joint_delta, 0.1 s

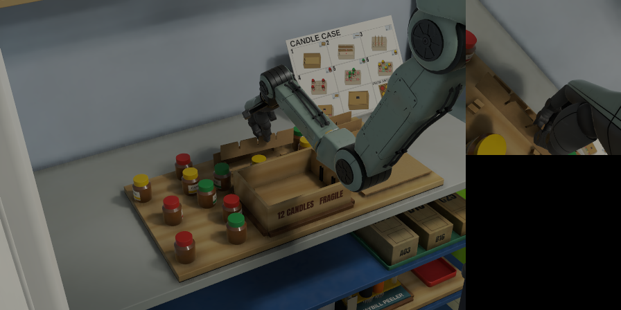R joints 13 22 85 -13 -70 0, 705 -180 944, -5 -20 -98, 96 -28 1, 0, tips 20 48 148, 31 65 150, 8 65 150, -13 49 74. Torso joints 754. Base. Camera -394 895 1860, 64 -55 -54, -68 -74 -5

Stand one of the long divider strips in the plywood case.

R502478604516421466501t502516494i498493497m499491496r500501497 B500500500
